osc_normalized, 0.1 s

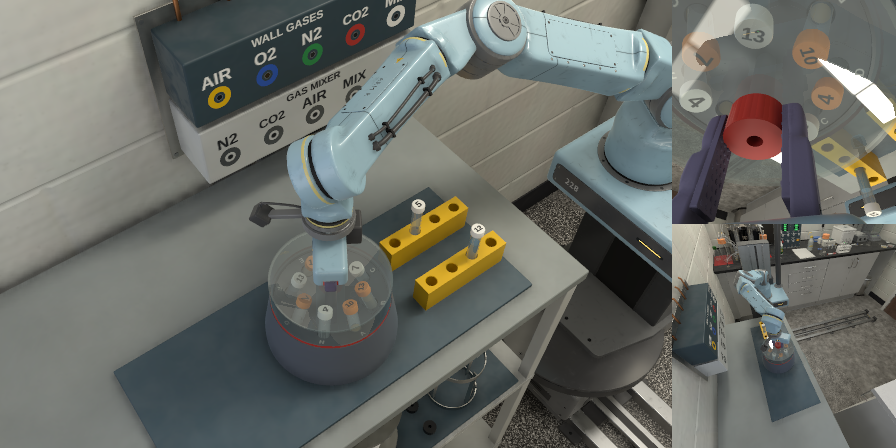R 722 -64 162, 0 0 -100, -55 -83 0, 32. Base. Camera 1034 399 966, -35 -50 -79, -82 58 -1

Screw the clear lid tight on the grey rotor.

[-0.011, 0.020, 0.000, 0.001, 0.000, -0.295, 1.00, 0.000, 0.000, 0.000]
